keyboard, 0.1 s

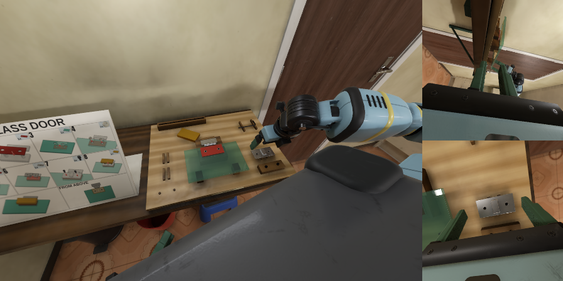R 216 418 360, -8 94 32, 97 0 24, 104. L -122 479 63, 40 0 92, -1 -100 0, 24. Base. Head -27 48. Camera 1365, 0 74 67, 100 0 0

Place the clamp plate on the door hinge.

R> d1 f7 w1 e1
